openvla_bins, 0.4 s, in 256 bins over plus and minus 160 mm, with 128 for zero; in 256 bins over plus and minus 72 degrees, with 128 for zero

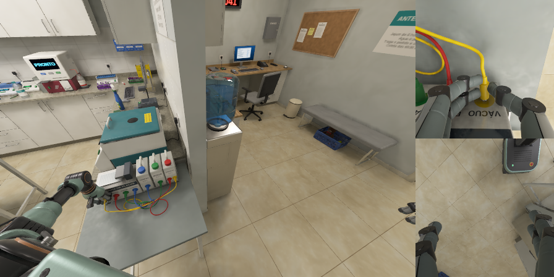R 560 194 318, 0 77 64, -97 -17 20, 126, tips 0 -75 146, 12 74 147, -12 74 147. L -582 359 782, -1 74 68, -95 21 -23, 6, tips 0 12 143, 12 -10 145, -12 -12 145. Base. Head 15 40. Camera 1655, 0 -77 -64

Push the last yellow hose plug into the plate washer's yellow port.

128 128 128 128 128 128 255 128 128 128 128 128 128 128 128 128 128 128 128 128 128 128 0 128 128 128 128 128 128 128 128 128 128 128 128 128 128
